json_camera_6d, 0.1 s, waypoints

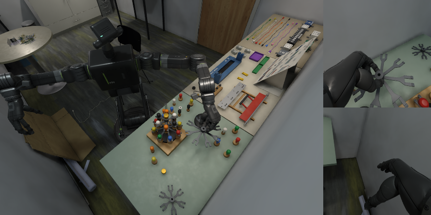R -636 74 787, 26 57 78, 5 80 -60, 96, tips 15 -12 123, 21 106 124, 4 106 125, -13 107 122, -28 104 102. L 219 109 802, -25 76 60, -61 -61 51, 10, tips 15 -28 124, 15 -62 126, 7 -43 66, -10 -40 58, -21 -40 53. Base. Camera 913, -6 -60 -80
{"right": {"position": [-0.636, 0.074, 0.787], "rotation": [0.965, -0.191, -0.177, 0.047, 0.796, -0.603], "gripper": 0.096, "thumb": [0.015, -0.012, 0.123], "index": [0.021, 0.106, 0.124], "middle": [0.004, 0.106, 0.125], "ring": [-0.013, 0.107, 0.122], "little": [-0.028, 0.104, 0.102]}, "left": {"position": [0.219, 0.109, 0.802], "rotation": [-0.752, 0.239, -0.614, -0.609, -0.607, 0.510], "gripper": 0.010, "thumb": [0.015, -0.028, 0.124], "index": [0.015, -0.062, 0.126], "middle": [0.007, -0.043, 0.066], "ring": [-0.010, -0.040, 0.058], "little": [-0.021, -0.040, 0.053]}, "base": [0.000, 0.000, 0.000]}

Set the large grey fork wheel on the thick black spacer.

{"right": {"position": [-0.636, 0.074, 0.787], "rotation": [0.968, -0.189, -0.165, 0.052, 0.796, -0.603], "gripper": 0.096, "thumb": [0.015, -0.012, 0.123], "index": [0.021, 0.106, 0.124], "middle": [0.004, 0.106, 0.125], "ring": [-0.013, 0.107, 0.122], "little": [-0.028, 0.104, 0.102]}, "left": {"position": [0.232, 0.027, 0.814], "rotation": [-0.761, 0.230, -0.607, -0.595, -0.618, 0.513], "gripper": 0.000, "thumb": [0.016, -0.034, 0.123], "index": [0.016, -0.056, 0.124], "middle": [0.007, -0.044, 0.066], "ring": [-0.011, -0.042, 0.059], "little": [-0.021, -0.041, 0.054]}, "base": [0.000, 0.000, 0.000]}
